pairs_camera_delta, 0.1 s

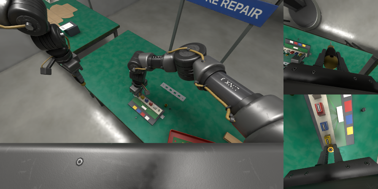R -18 -2 799, 0 50 87, -67 64 -37, 17. L -301 -80 569, 0 50 86, -80 -51 30, 32. Base. Head 0 60. Camera 1528, 0 -50 -87

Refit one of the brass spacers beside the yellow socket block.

R: position x=+0 y=+0 z=+0 grip=+15 | L: position x=+0 y=+0 z=+0 grip=-32 | base forward=+0 left=+0 turn_left=+0.0
